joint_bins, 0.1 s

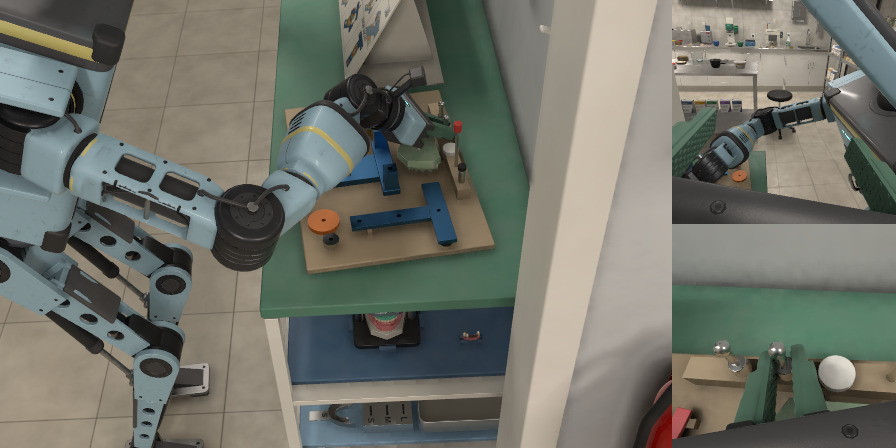R joints 93 22 -76 90 25 -56 -124, 678 -28 52, 77 29 -57, 35 -94 0, 14. L joints 87 38 -1 111 -47 82 -26, 371 193 448, -14 -99 -7, -97 15 -18, 110. Torso joints 408. Camera 514 -1193 990, -3 71 -70, 100 -3 -6

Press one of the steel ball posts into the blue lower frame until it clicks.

131 129 129 131 132 124 127 0 128 128 128 128 128 128 128 255 128
